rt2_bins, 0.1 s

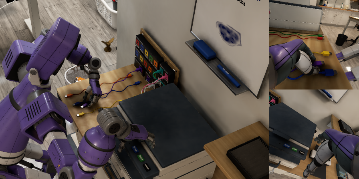R 341 -481 459, 0 0 -100, 100 0 0, 96, tips 15 -12 123, 21 106 124, 4 106 125, -13 107 122. L 350 177 18, -61 -20 -77, -31 95 0, 15, tips 15 -26 124, 15 -68 126, 6 -44 74, -10 -40 66. Base. Camera -61 -1308 1675, 30 64 -71, 92 -38 4

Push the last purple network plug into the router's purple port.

0 128 128 128 128 128 128 0 128 128 128 128 128 128 128 128 128 128 128 128 128 128 127 128 128 128 217 128 128 128 128 128 128 128 128 128 128 128 128 128 128 128
